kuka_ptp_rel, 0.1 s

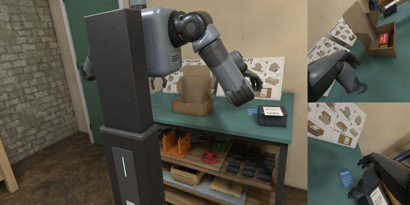R joints 5 31 -17 109 -4 -84 64, 549 -330 144, 4 -1 -100, 77 -63 4, 84, tips 17 -3 123, 28 97 125, 6 97 124, -17 97 121. L joints 7 54 -19 116 64 -60 -17, 519 238 148, 1 -1 -100, -67 75 -2, 60, tips 16 -8 123, 27 -85 124, 6 -85 124, -16 -86 121. Torso joints 760. Base. Camera -665 -506 482, 79 53 -30, 53 -84 -10

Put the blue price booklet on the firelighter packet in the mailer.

R: PTP_REL {A1 2.52, A2 -2.02, A3 0.39, A4 -3.66, A5 -2.30, A6 -3.12, A7 4.32}
L: PTP_REL {A1 0.40, A2 0.00, A3 -0.01, A4 -0.33, A5 0.21, A6 -0.15, A7 -0.12}
L: GRIP(60.6)
